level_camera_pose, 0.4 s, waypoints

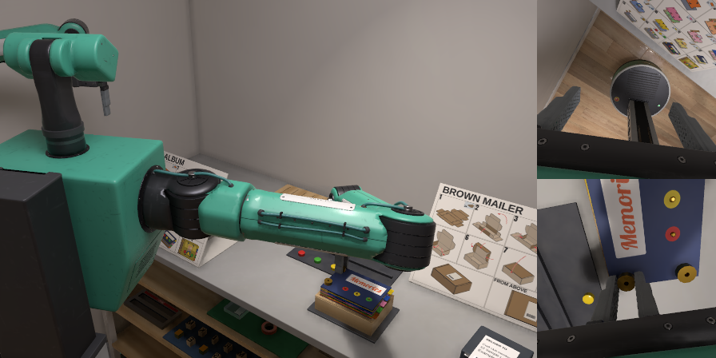R 198 795 1067, 0 100 0, -60 0 -80, 20. L -514 423 1300, 0 100 0, 98 0 -22, 110. Base. Camera 893, 0 44 90, 100 0 0
R549699517500600500440500420020 L371606575500600500598500478110 B500500500

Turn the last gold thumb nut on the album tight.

R550699517500600500433500426035
